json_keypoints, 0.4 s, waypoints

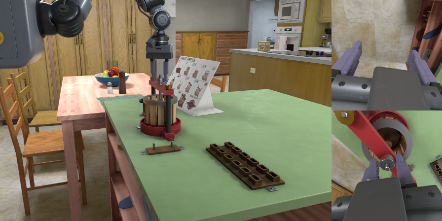R 35 -569 209, 0 0 -100, -32 -95 0, 36. L 387 63 298, 0 0 -100, 0 -100 0, 94. Base. Camera -1043 -420 380, 95 -15 -27, -16 -99 0
{"right": {"points": [35.5, -569.5, 329.2, 43.9, -542.4, 209.3, 26.3, -595.5, 209.1]}, "left": {"points": [386.8, 62.6, 417.8, 386.7, 5.6, 297.8, 386.7, 119.6, 297.8]}, "base": [0.0, 0.0, 0.000]}

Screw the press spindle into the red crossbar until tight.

{"right": {"points": [36.0, -570.1, 329.2, 19.7, -545.6, 209.6, 50.6, -592.4, 208.9]}, "left": {"points": [386.8, 62.5, 418.0, 386.7, 5.5, 298.0, 386.8, 119.5, 298.0]}, "base": [-0.2, 0.0, 0.000]}
